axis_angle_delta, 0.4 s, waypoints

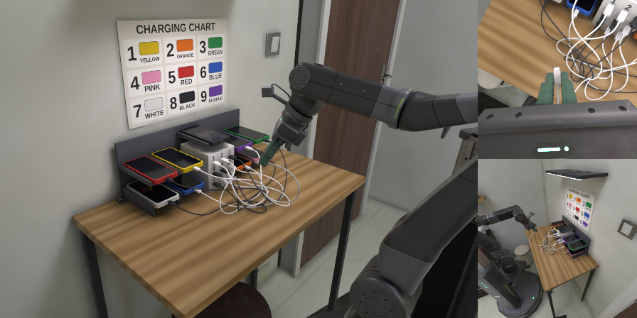R 221 -297 1035, 43 -25 -87, -51 -86 0, 11. Camera 550 414 1384, -31 -86 -41, -94 34 2

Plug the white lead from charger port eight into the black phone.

position: -1.4 -7.6 1.4; rotation: 0.00 0.00 -1.00 25.9; gripper: 0.0
